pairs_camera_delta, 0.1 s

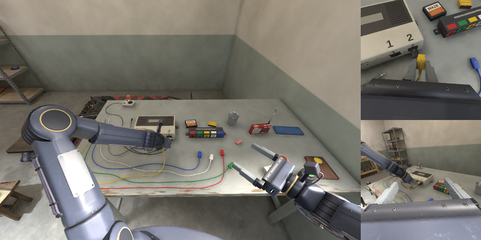R 223 122 483, -65 -45 61, 76 -43 49, 110. L -72 118 811, 29 17 94, 90 29 -32, 19. Camera 701, 0 -74 -67

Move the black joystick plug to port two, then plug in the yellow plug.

R: position x=+0 y=+0 z=+0 | L: position x=-16 y=-3 z=+5 rotation rx=-0.1 ry=-6.7 rz=-6.0 grip=-19
